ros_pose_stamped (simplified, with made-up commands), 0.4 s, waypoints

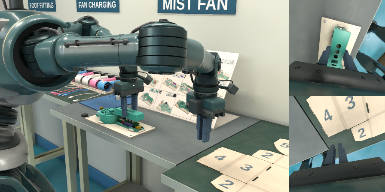R 439 -339 98, 0 0 -100, 3 -100 0, 10. L 395 37 70, 0 0 -100, -97 -26 0, 37. Base. Camera -109 -980 452, 47 84 -27, 87 -49 0
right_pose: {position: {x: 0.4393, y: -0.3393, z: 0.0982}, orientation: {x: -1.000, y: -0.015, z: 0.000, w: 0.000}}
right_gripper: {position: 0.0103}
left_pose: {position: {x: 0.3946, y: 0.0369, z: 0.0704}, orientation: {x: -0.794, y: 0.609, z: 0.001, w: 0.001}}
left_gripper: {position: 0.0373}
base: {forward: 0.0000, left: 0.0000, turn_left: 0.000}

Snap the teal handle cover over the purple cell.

left_pose: {position: {x: 0.3943, y: 0.0363, z: 0.0491}, orientation: {x: -0.795, y: 0.607, z: 0.002, w: 0.001}}
left_gripper: {position: 0.0274}
base: {forward: 0.0002, left: 0.0001, turn_left: 0.000}
